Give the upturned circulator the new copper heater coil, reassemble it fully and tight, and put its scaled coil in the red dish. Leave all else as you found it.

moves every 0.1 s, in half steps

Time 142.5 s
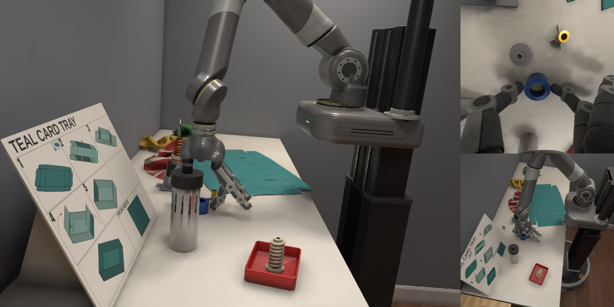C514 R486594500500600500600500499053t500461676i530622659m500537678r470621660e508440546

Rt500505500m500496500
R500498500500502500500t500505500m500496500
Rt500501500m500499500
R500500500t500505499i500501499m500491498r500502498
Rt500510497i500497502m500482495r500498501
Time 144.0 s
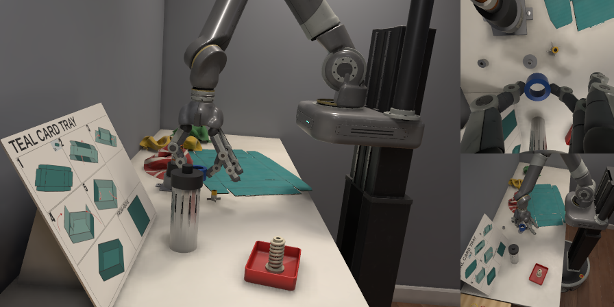C514 R482572508499600500599501490044t500466675i530607671m500533677r470602674e523427558

R475412553499518498500
R474412556501518497500
R476412555501518497500
R474414556500518500500
R472418556500518500500
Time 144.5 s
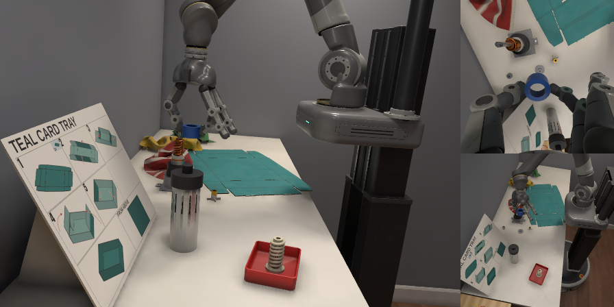C514 R476550522500600500597500475044t500466675i530607671m500533677r470602674e542417564

R470434564501520497500
R465456573501524497500
R465490573500524500500
R472520564500520500500
R480548541502512499500
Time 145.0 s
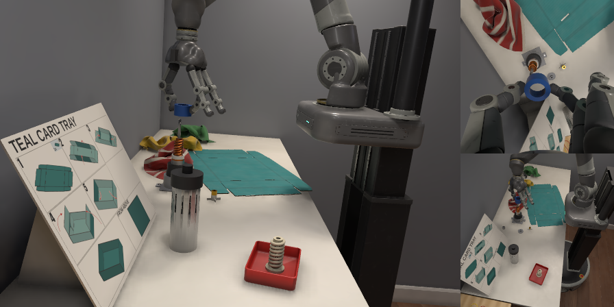C514 R467539542500600499589500454044t500466675i530607671m500533677r470602674e545416568

R489568519502506499500
R496576506
R501574502
R502556499
R501534497
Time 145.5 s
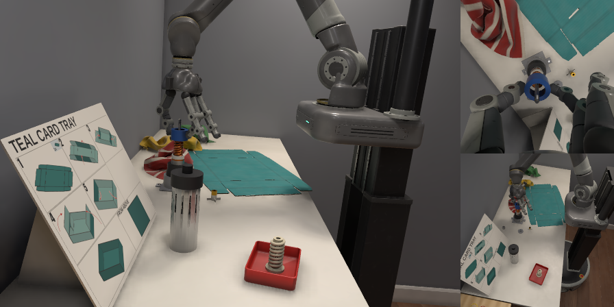C514 R466558544501600500588499452044t500466675i530607671m500533677r470602674e533423573

R500516500
hold
hold
hold
hold
R500502500
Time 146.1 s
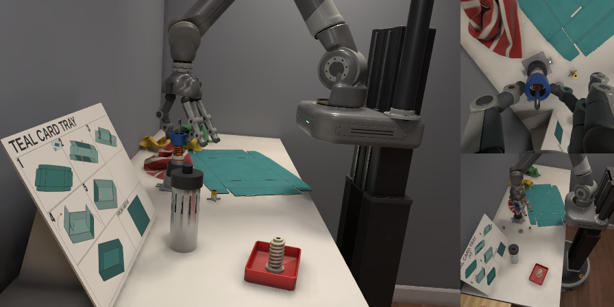C514 R465560544500600500588500452044t500466675i530607671m500533677r470602674e531424573

R500506500
R500508500
R500510500
R500510500501500502500
R501510502
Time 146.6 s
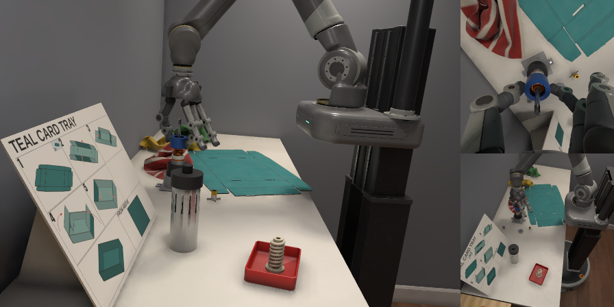C514 R465563544500600500588500452044t500466675i530607671m500533677r470602674e530424573

R500510500
R500510500
R500510500
R500510500
R500510500
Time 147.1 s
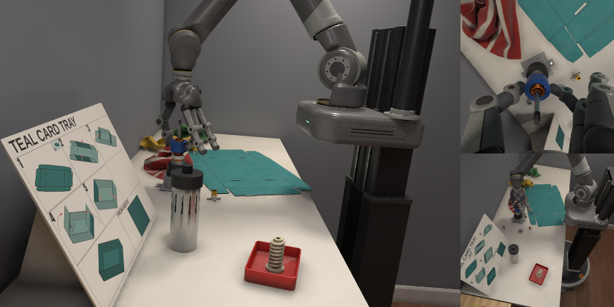C514 R465566544500600500588500452044t500466675i530607671m500533677r470602674e528426573

R500510500
R500510500
R500510500
R500510500
R500510500
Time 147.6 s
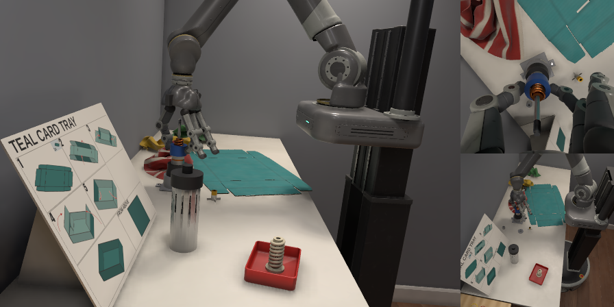C514 R465569544500600500588500452044t500466675i530607671m500533677r470602674e526427573

R500510500
R500510500
R500510500
R500510500
R500510500
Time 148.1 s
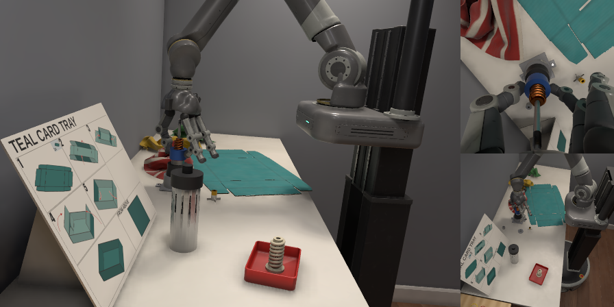C514 R465572544500600500588500452044t500466675i530607671m500533677r470602674e524428573

R500510500
R500512500
R500508500
R500500500
hold
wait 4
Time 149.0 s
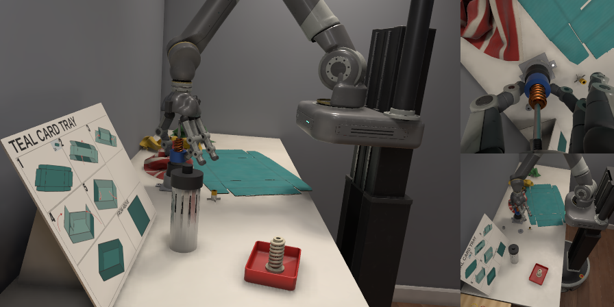C514 R465573544500600500588500452044t500466675i530607671m500533677r470602674e523429574

R500500500500546500500
R500502500500592500500
R502502499500606500500
R502500499500604500500
R502502499500604500500
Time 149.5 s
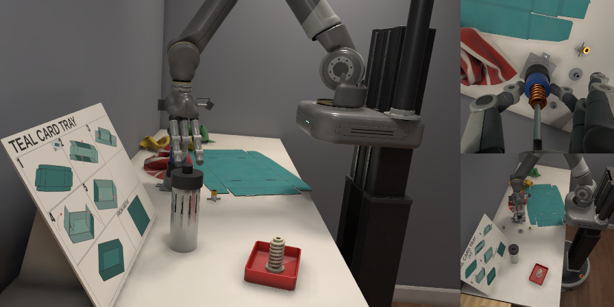C514 R465573544500600500531500405043t500466675i530607671m500532677r470602674e523427567

R502502499500606500500
R502500499500606500500
R502502499500604500500
R501502497500604500500
R501502497500604500500
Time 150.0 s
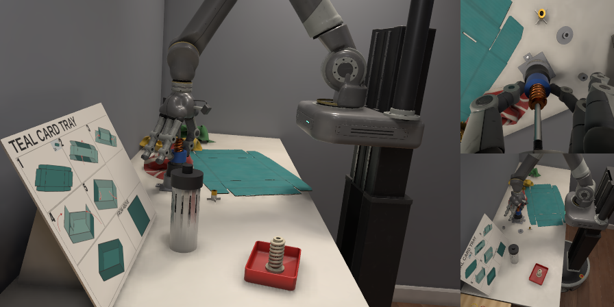C514 R465573545500600500442500418044t500466675i530607671m500533677r470602674e524426557

R501502497500604500500
R501502497500604500500
R501502497500604500500
R501502497500604500500
R499502498500606500500
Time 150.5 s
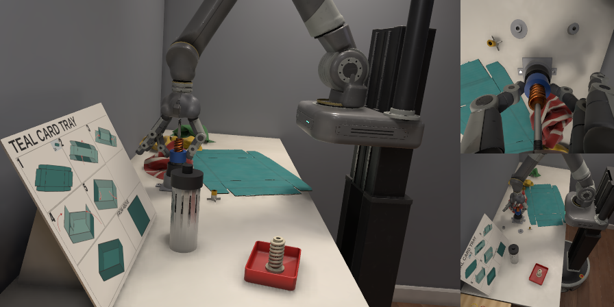C514 R466573544500600500401500516044t500466675i530607671m500533677r470602674e525425548

R499502498500606500500
R499502498500604500500
R499502498500604500500
R499502498500604500500
R499502498500604500500
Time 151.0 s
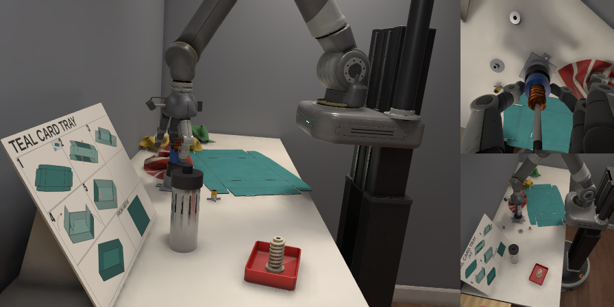C514 R466574544500600500463500593044t500466675i530607671m500533677r470602674e525426537

R499502498500604500500
R497502499500604500500
R497502499500604500500
R498502501500604500500
R498502501500604500500
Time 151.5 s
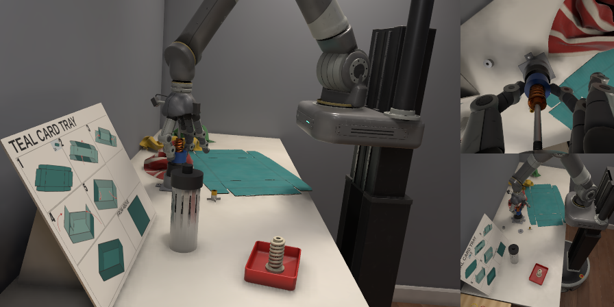C514 R465574544500600500560500580044t500466675i530607671m500533677r470602674e526429526

R498502501501606502500
R500502500501606502500
R500502500500604500500
R501502502500604500500
R501502502500604500500e502524454
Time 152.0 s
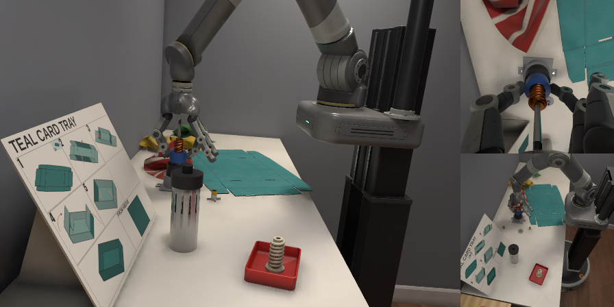C514 R465574544500600500599500490043t500466675i530607671m500533677r470602674e527434512

R501502502500604500500e501536439
R501502502500596500500e504548428
R500502500500558500500
R500502500500518500500
R501502502500502500500
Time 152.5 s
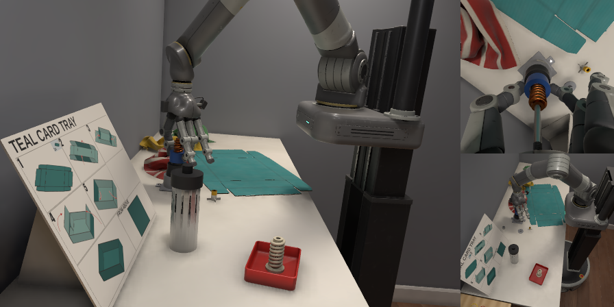C514 R465574544500600500571500430043t500466675i530607671m500533677r470602674e528442501

hold
Rt500511498m500483496r500505497
Rt500504499m500494499r500502499e500506491
Rt500499500m500501500r500500501
Rt500498500m500502500r500499501e499512485
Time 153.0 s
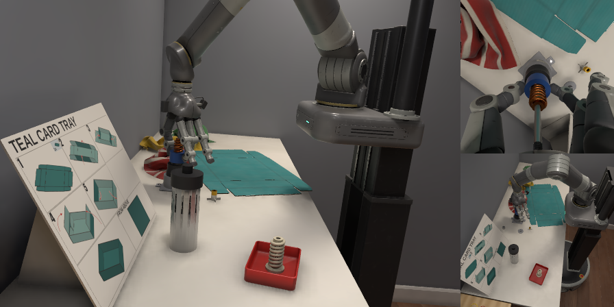C514 R465574544500600500571500430046t500465676i530607671m500534678r470604673e528442499

R500502500500490500500t500497500m500503500
R502502499500454500500t500496500m500504500
R502500499500418500500t500495500i500503498m500503500r500504498
R502498499500402500500i500508494r500510494
R500498500500398500500i500511492m500501500r500510493
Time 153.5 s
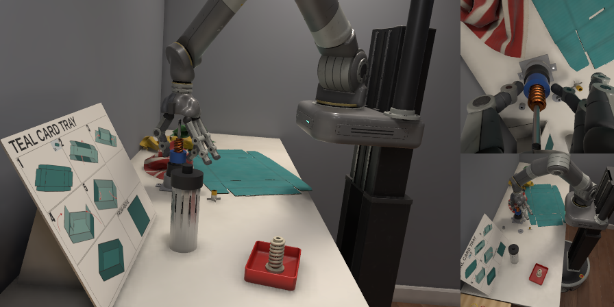C514 R466574544500600500597500477055t500460676i530609669m500538678r470607671e527438505

R500500500500398500500i500510492r500514490e497466560
R499500503500400500500i500507495r500513490
R499498503500400500500i500505496r500510492
R500498500500400500500i500505496r500506495
R500500500500400500500i500506495r500503497
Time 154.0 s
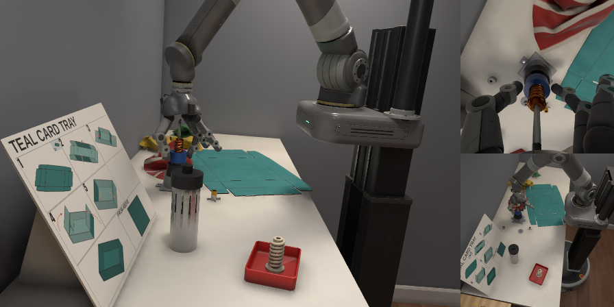C514 R466574544500600500579500561056t500459675i530618663m500538678r470622659e526431520

R500500500500400500500i500505495
R500498500500402500500i500504496
R500498500500402500500i500503497r500504497
R500500500500400500500i500505496
R498500501499400498500r500503497
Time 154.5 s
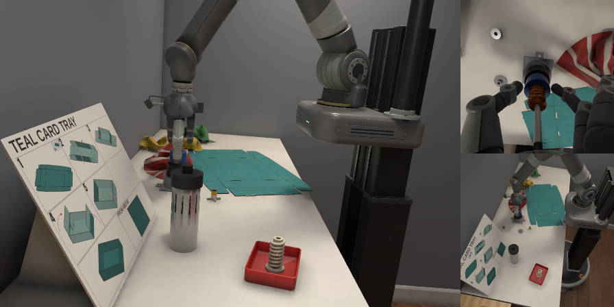C514 R465574544499600500493500600056t500459675i530621661m500538678r470623659e526427531

R500500500499400498500
R500500500500400500500i500501499
R500498500500400500500
R500498500500402500500
R500500500500400500500
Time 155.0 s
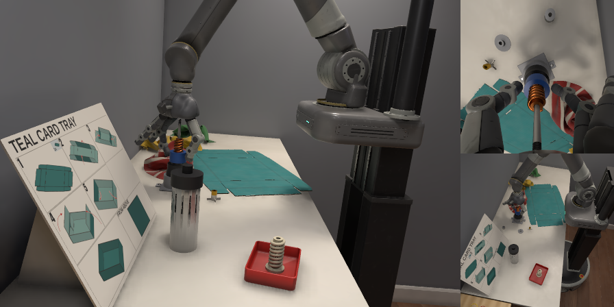C514 R465574544499600500409499541056t500459675i530625657m500538678r470625657e525426542

R500500500499400498500
R500500500499400498500
R500500500500402500500
R500500500500402500500
R502500499500400500500
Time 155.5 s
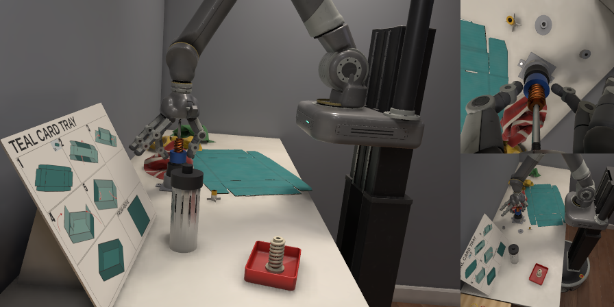C514 R465574544500600500416500446056t500459675i530625657m500538678r470625657e524425551

R500500500500400500500
R500500500500400500500
R500500500500400500500
R502500499500400500500
R502500499500400500500
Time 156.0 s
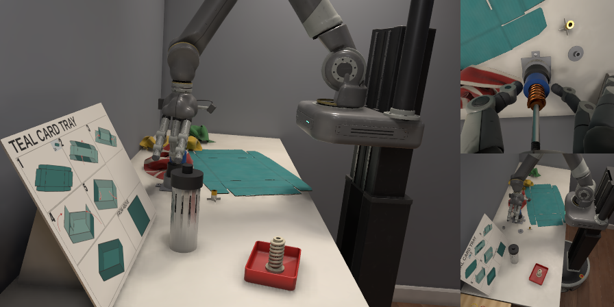C514 R465574544500600500498500400056t500459675i530625657m500538678r470625657e524426561

R501500502500400500500
R501500502500402500500
R500500500500402500500
R500500500500400500500
R500500500500408500500t500504500m500496500
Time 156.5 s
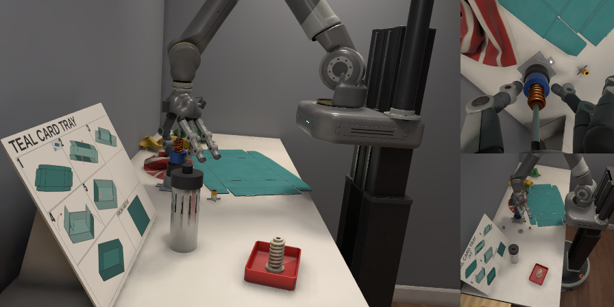C514 R466574544500600500582500443056t500459675i530625657m500538678r470625657e523428570

R500500500500444500500
R500500500t500504500m500496500
Rt500504500m500496500
Rt500504500m500496500
Rt500499500m500496500
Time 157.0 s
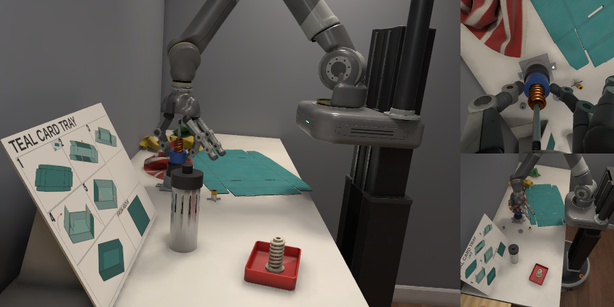C514 R466574544500600500594500465048t500463676i530625657m500534678r470625657e523429573

R500500500500502500500t500503499i500499501m500495499r500499501
Rt500510498i500495504m500485496r500494506
R500500500500508500500t500517496i500493506m500476493r500493506
R500500500500544500500t500518496i500493506m500475492r500493506
R500500500500584500500t500518495i500492506m500474491r500492506
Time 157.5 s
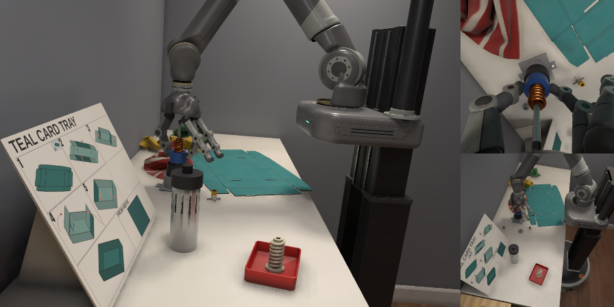C514 R465574544500600500587500451044t500465676i530619662m500532678r470619662e523429571

R500500500500600500500t500518495i500492506r500492506
R500500500500602500500i500492506r500492506
R502500499500600500500i500492505r500492505
R502500499500600500500i500492505r500492505
R502500499500600500500
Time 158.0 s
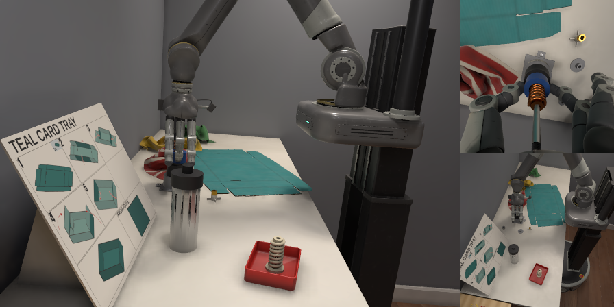C514 R465574544499600500508500400044t500465675i530607670m500532677r470607671e524427562

R502498499500600500500i500493504r500493504
R502500499499602498500
R502500499499602498500
R501500497500600500500i500496502r500497501
R501500497500600500500
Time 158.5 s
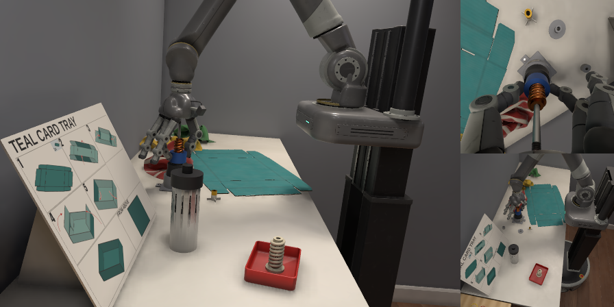C514 R465574544500600500427500431044t500465675i530600674m500532677r470600674e524426553

R501500497500600500500r500498501
R501500497500600500500i500498501r500496501
R501500497500600500500
R501500497500600500500
R499500498501600502500
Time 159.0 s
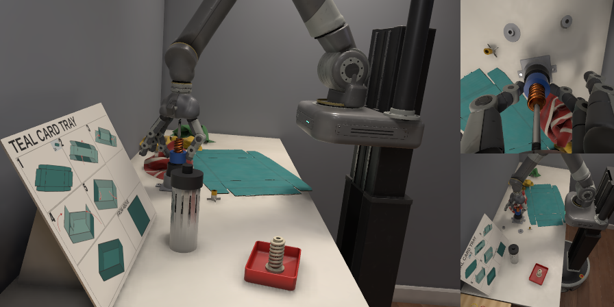C514 R465574545500600500405500532044t500465675i530597676m500532677r470594676e524426544

R499500498501600502500
R499500498500600500500
R499500498500600500500
R499500498500600500500
R499500498501600502500
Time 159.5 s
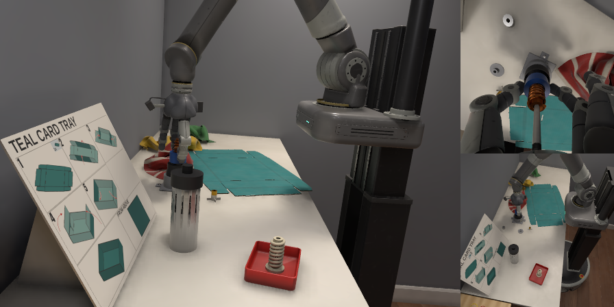C514 R466574545500600500474500597044t500465675i530597676m500532677r470594676e525427534

R499500498501600502500
R499500498500600500500
R498500501500600500500
R498500501500602500500
R500500500500602500500
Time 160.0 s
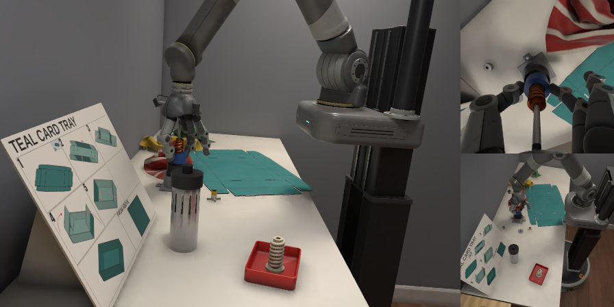C514 R466574544500600500558500581044t500465675i530597676m500532677r470594676e526430522

R500500500500600500500
R500500500500600500500
R500500500502600499500
R500500500502600499500
R500500500501592502500
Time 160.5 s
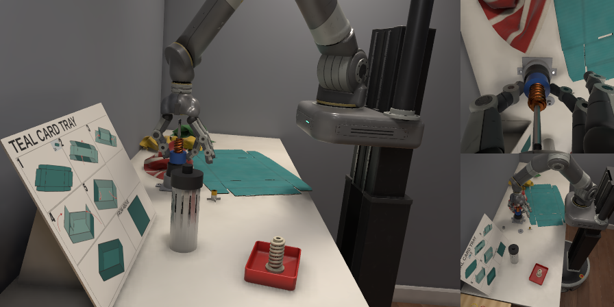C514 R466574544500600500599500486044t500465675i530597676m500532677r470594676e527436508

R501500502501556502500
R501500502500518500500
hold
hold
Rt500509498m500486497
Rt500501500m500499500
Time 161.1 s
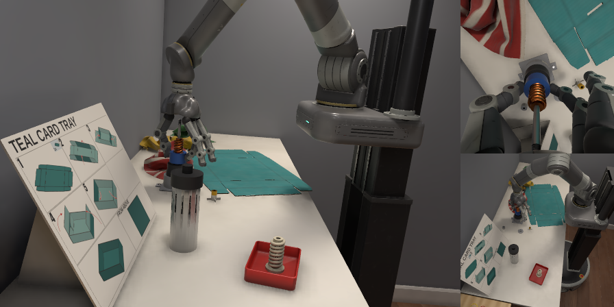C514 R465574544500600500593500462044t500465676i530597676m500532678r470594676e527439504

Rt500498500m500501500
R501500502500492500500t500497500m500502500
R501500502500454500500t500496500m500503500
R500500500500416500500i500502499m500504500r500502499
R500500500500402500500i500506497m500504500r500507497
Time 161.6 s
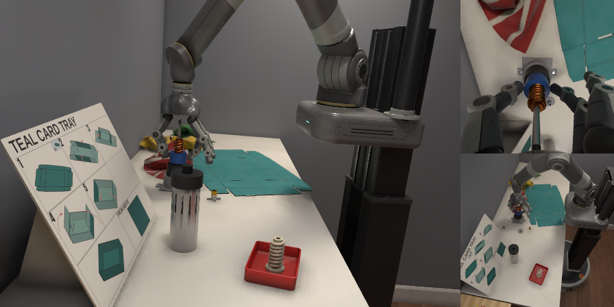C514 R466574544500600500600500496052t500461676i530597676m500536678r470595676e527436509

R500500500500400500500i500516491r500518490
R500498500500400500500t500499500i500520487r500520489
R500498500500400500500t500499500i500518487m500501500r500516490
R500500500500400500500i500512490r500512491
R498500501500400500500i500508493r500509493
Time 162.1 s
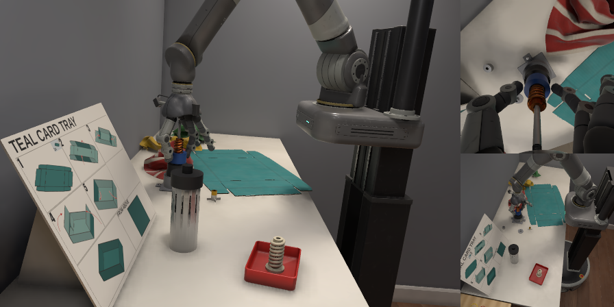C514 R466574544500600500550500586056t500459676i530621660m500539678r470618662e526430522

R498498501500400500500r500507494
R500498500500400500500
R500500500499400498500r500502498
R500500500500400500500i500501499
R500500500500400500500
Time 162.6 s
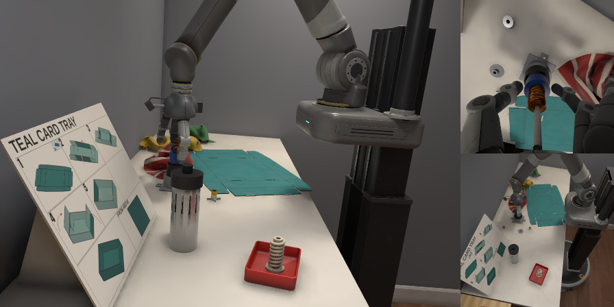C514 R465574544499600500455500590056t500459676i530624657m500539678r470625657e525427534

R500500500500400500500
R498500501500400500500
R500500500499402498500
R500498500499402498500
R500498500500400500500
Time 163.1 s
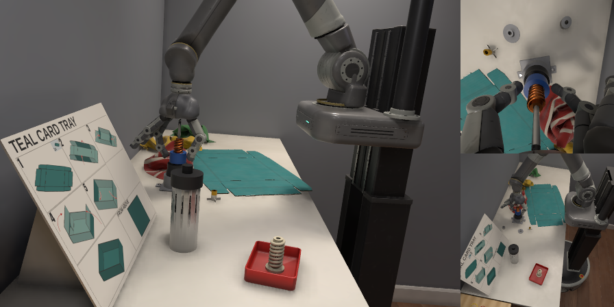C514 R465574544500600500401500513056t500459676i530624657m500539678r470625656e524426544

R502500499500400500500
R502500499500400500500
R500500500500400500500
R500500500500400500500
R500500500500400500500
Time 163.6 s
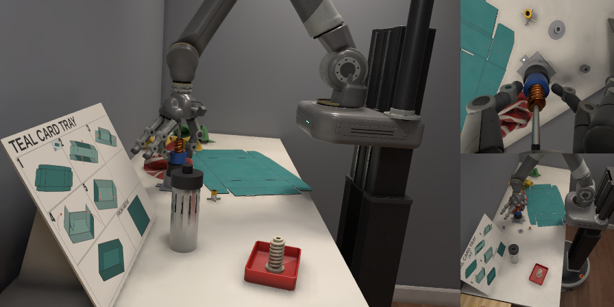C514 R465574544499600500435500424056t500459676i530625657m500539678r470625656e524426553

R500500500500400500500
R501500502500402500500
R501500502502400499500
R502500499502400499500
R499500498500400500500
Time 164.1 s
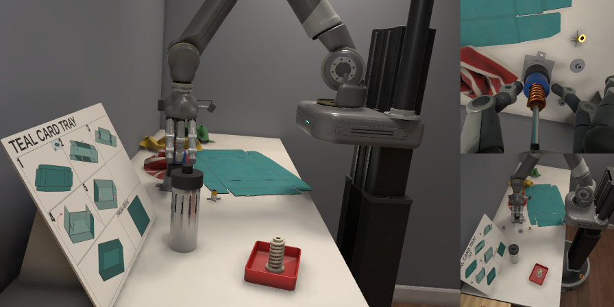C514 R465574544500600500527501404056t500459676i530625657m500539678r470625656e523427562

R500500500500400500500
R501500502500400500500
R501500502500400500500
R500500500500408500500t500504500m500496500
R500500500500446500500t500505500m500495500
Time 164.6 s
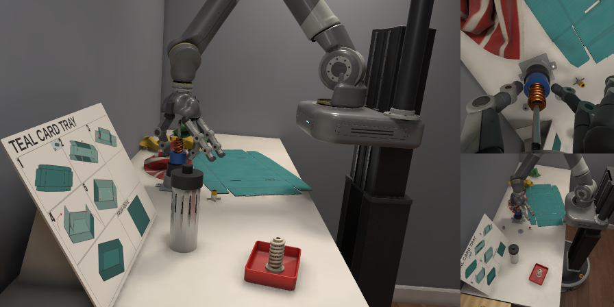C514 R466574544499600500593501463053t500461676i530625657m500537678r470625656e523429572

R500500500500484500500
Rt500505500m500495500
Rt500500501m500495500
Rt500503499m500495499r500499501
R500500500500502500500t500511497i500495504m500483495r500494505
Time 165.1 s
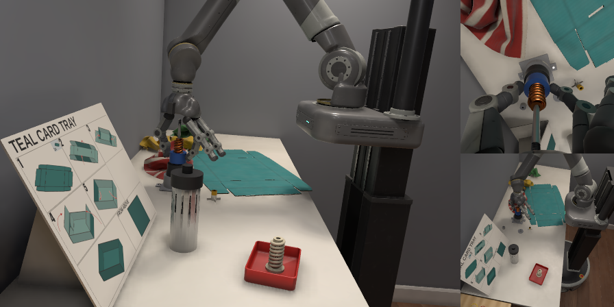C514 R466574544499600500594501465047t500463676i530624657m500533678r470625657e523429573

Rt500520494i500493506m500472490r500493506
R500500500500502500500t500522494i500492506m500469489r500493506
Rt500522494i500492506m500468489r500492506
R500500500500508500500i500492506r500492506
R502500499499546498500i500492505r500492506
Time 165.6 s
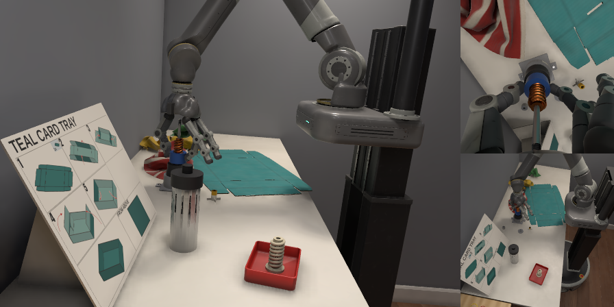C514 R465574544499600500592501462044t500465675i530614665m500532677r470614665e523429572

R502500499500586500500i500492505r500492505
R502500499500602500500i500492505r500492505
R502500499500604500500i500492504r500492505
R500500500500606500500i500492504r500492505
R502500499500606500500i500493504r500493504
